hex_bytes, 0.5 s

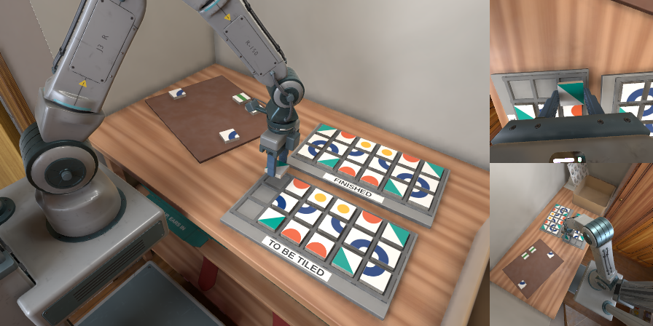R 82 572 621, -1 100 -1, 57 1 82, 47. Base. Camera 1456, 0 67 74, 100 0 0

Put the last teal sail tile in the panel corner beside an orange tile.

7D67F586580580D845A98800800800
